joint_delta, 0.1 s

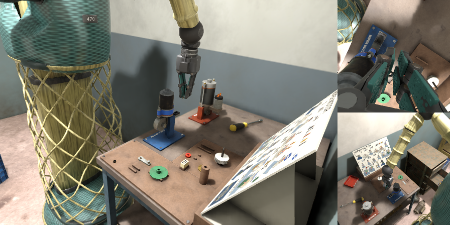R joints 121 -9 45 109 115 37 -12, 543 190 198, 1 0 -100, 96 26 1, 9. Torso joints 821. Base. Camera 1003 -466 490, -57 69 -43, 75 66 6

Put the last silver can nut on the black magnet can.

R513493510546476484511491
